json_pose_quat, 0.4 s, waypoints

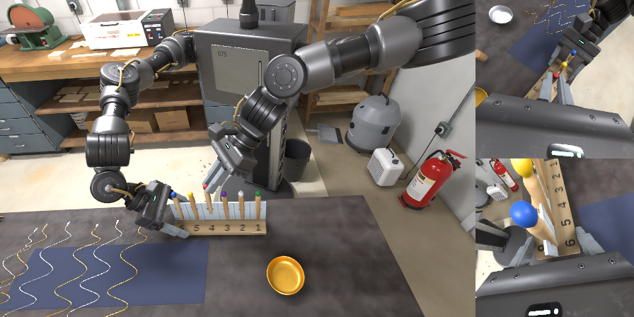R 608 74 17, -32 63 -70, 89 45 -1, 79. L 568 143 146, 54 -40 -74, -60 -80 -1, 11. Base. Camera 839 384 558, -63 -37 -69, -46 88 -6
{"right": {"position": [0.608, 0.074, 0.017], "rotation": [0.330, -0.485, -0.785, -0.199], "gripper": 0.079}, "left": {"position": [0.568, 0.143, 0.146], "rotation": [0.110, 0.885, -0.295, 0.344], "gripper": 0.011}, "base": [0.000, 0.000, 0.000]}

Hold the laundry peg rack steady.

{"right": {"position": [0.607, 0.074, 0.017], "gripper": 0.070}, "left": {"position": [0.568, 0.142, 0.123], "gripper": 0.000}}
